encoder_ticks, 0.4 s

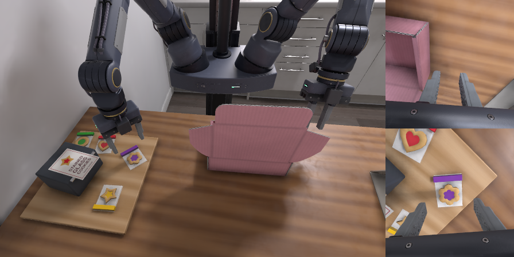R joints -4 42 -15 79 -12 58 -44, 550 -279 91, 0 0 -100, -68 74 0, 75. L joints 22 19 17 114 146 -30 -163, 473 261 117, 34 -10 -94, 0 99 -10, 30. Torso joints 507. Base. Camera 931 -27 563, -68 -10 -72, -9 99 -4
2007,2522,1881,2951,1912,2707,1552,75,2293,2266,2236,3342,3712,1707,197,30,507,0,0,2048

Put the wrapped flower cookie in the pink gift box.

2038,2590,1885,2967,1912,2615,1552,75,2294,2266,2236,3343,3712,1708,197,30,507,0,0,2048
